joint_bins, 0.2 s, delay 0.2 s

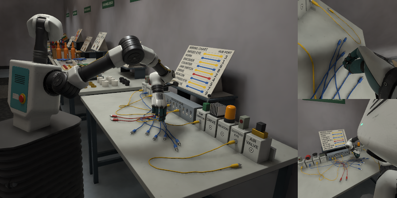R joints -24 132 86 -70 87 -36, 399 -490 75, 0 1 -100, -77 -64 -1, 0, tips 16 45 123, 24 51 125, 6 48 124, -10 43 56, -22 42 51. Torso joints 193. Base. Camera -577 -1031 522, 81 51 -29, 54 -84 3

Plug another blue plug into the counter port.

118 124 106 152 144 152 36 127 109 132 129 140 130 128 141 131 128 126 134 128 127 131 128 128 128 128
